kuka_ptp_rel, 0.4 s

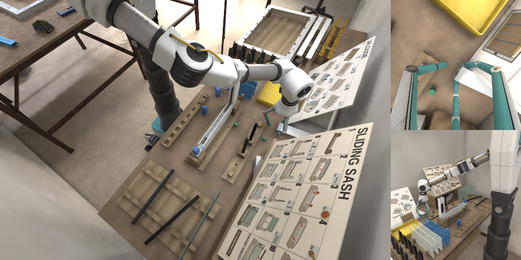R joints 64 4 -95 52 73 -65 50, 659 27 819, 4 7 -100, 100 3 4, 51, tips 0 -32 199, 28 16 200, -28 16 199. Torso joints 529. Base. Camera 610 -532 1590, -31 40 -86, 86 51 -7

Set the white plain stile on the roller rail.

GRIP(30.3)
SET_thumb({thumb_x 0.0, thumb_y 8.2, thumb_z -2.0})
SET_index({index_x -10.6, index_y -6.6, index_z -2.8})
SET_middle({middle_x 9.9, middle_y -6.1, middle_z -2.9})
